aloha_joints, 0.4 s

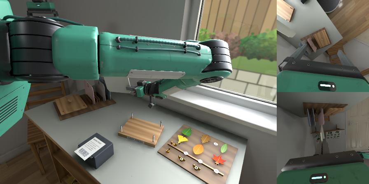R joints 70 79 -107 94 19 42 44, 563 -402 234, 56 80 -21, -83 56 -6, 3. L joints 114 16 -93 80 112 -97 65, 606 19 541, 0 0 -100, 0 100 0, 110. Torso joints 821. Base. Camera -252 -444 614, 90 -1 -45, -1 -100 1
[1.982, 0.286, -1.622, 1.399, 1.948, -1.701, 1.129, 1.00, 1.214, 1.381, -1.868, 1.640, 0.330, 0.725, 0.762, 0.02, 0.821, 0.000, 0.000, 0.000]

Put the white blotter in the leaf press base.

[1.982, 0.286, -1.622, 1.399, 1.948, -1.701, 1.129, 1.00, 1.107, 1.385, -1.803, 1.523, 0.212, 0.883, 0.207, 0.00, 0.821, 0.000, 0.000, 0.000]
